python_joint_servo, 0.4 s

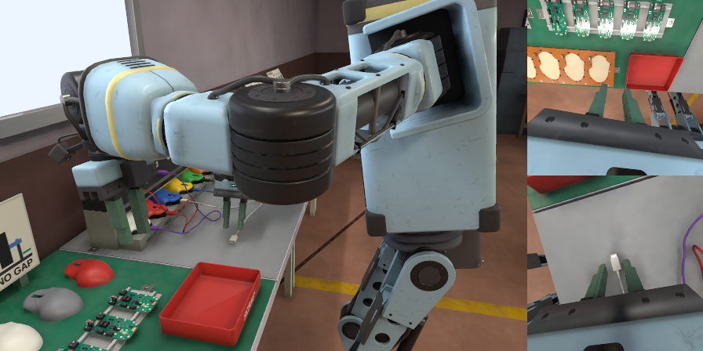R joints 53 16 -69 91 54 -75 -25, 395 29 47, 0 36 -93, 100 -1 0, 30. L joints 81 70 -69 99 87 -102 18, 406 443 247, -14 2 -99, -17 -99 0, 28. Torso joints 508. Base. Camera 80 890 526, 24 -91 -35, -97 -25 -1
right.servo_j([0.928, 0.279, -1.209, 1.596, 0.948, -1.309, -0.439])
right.gripper.move(0.030)
left.servo_j([1.407, 1.216, -1.199, 1.725, 1.515, -1.781, 0.321])
left.gripper.move(0.028)
torso.move(0.508)
base.move(0.000, 0.000, 0.000)

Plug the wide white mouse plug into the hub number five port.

right.servo_j([0.882, 0.286, -1.212, 1.520, 0.967, -1.204, -0.557])
